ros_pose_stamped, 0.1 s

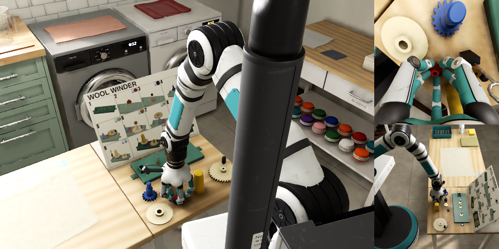R 522 136 25, 0 0 -100, 33 -95 0, 28, tips 0 -22 146, 20 -6 147, 13 17 147, -13 18 147, -21 -7 147. Base. Camera -314 341 960, 77 -23 -59, -28 -96 0
pose: {position: {x: 0.5216, y: 0.1358, z: 0.0253}, orientation: {x: 0.986, y: 0.166, z: 0.000, w: 0.000}}
gripper: {position: 0.0277}
thumb: {thumb_x: 0.0000, thumb_y: -0.0217, thumb_z: 0.1464}
index: {index_x: 0.0205, index_y: -0.0065, index_z: 0.1468}
middle: {middle_x: 0.0129, middle_y: 0.0175, middle_z: 0.1469}
ring: {ring_x: -0.0129, ring_y: 0.0179, ring_z: 0.1469}
little: {little_x: -0.0210, little_y: -0.0067, little_z: 0.1469}
base: {forward: 0.0000, left: 0.0000, turn_left: 0.000}

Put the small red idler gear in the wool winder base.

pose: {position: {x: 0.5217, y: 0.1356, z: 0.0253}, orientation: {x: 0.986, y: 0.166, z: 0.000, w: 0.000}}
gripper: {position: 0.0278}
thumb: {thumb_x: 0.0000, thumb_y: -0.0217, thumb_z: 0.1472}
index: {index_x: 0.0208, index_y: -0.0065, index_z: 0.1470}
middle: {middle_x: 0.0131, middle_y: 0.0178, middle_z: 0.1470}
ring: {ring_x: -0.0125, ring_y: 0.0181, ring_z: 0.1471}
little: {little_x: -0.0212, little_y: -0.0066, little_z: 0.1470}
